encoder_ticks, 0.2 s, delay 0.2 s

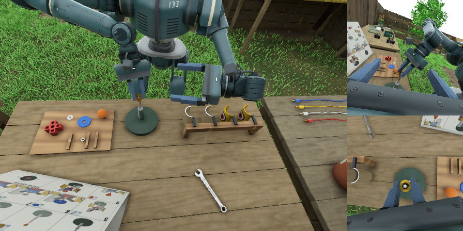R joints 113 28 -105 115 -98 64 65, 456 -24 987, 42 21 -88, 44 -90 -1, 24. L joints 51 28 -15 89 -63 87 -42, 486 112 1116, -9 -99 -15, -99 7 9, 110. Torso joints 343. Base. Camera 833 96 1462, -55 3 -84, -9 99 10
3339,2367,850,3357,932,2776,2785,24,2627,2372,1880,3060,1327,3038,1572,110,343,0,0,2048

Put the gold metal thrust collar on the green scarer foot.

3328,2366,843,3360,914,2769,2794,0,2627,2371,1880,3060,1327,3038,1572,110,343,0,0,2048
